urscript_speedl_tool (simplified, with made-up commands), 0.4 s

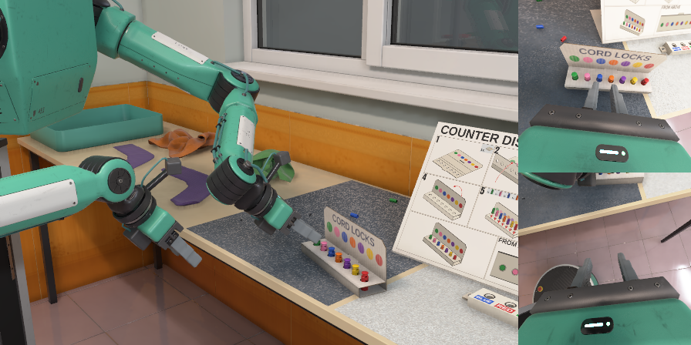R -139 439 965, 50 78 37, 59 0 -81, 49. L 93 469 1114, 73 63 25, 32 1 -95, 22. Camera 552, -1 29 96, 100 2 0

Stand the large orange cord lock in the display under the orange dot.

right: speedl(in_tool([0.001, 0.000, 0.000, 0.00, 0.00, 0.00]), a=5)
right: rq_move(140)
left: speedl(in_tool([-0.011, -0.222, -0.085, -0.51, -0.27, 0.52]), a=5)
left: rq_move(139)
